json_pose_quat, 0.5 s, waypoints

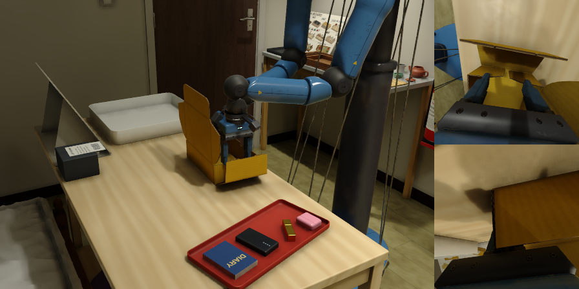R 511 -84 34, 67 1 -74, -1 100 0, 14. L 508 138 79, -1 0 -100, 100 1 -1, 70. Base. Camera 1072 1240 663, -38 -83 -40, -91 41 0
{"right": {"position": [0.511, -0.084, 0.034], "rotation": [0.361, -0.005, 0.932, 0.004], "gripper": 0.014}, "left": {"position": [0.508, 0.138, 0.079], "rotation": [0.007, -0.704, -0.710, 0.003], "gripper": 0.070}, "base": [0.000, 0.000, 0.000]}

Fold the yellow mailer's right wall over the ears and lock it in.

{"right": {"position": [0.509, -0.086, 0.021], "rotation": [0.366, 0.001, 0.931, 0.002], "gripper": 0.012}, "left": {"position": [0.509, 0.138, 0.075], "rotation": [0.007, -0.704, -0.711, 0.004]}}
